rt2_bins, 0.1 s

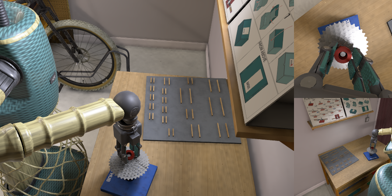R 610 -342 173, 0 0 -100, 70 71 0, 38. Camera 766 -997 1044, -10 73 -67, 99 15 1

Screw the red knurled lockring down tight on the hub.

0 128 128 128 128 128 88 190
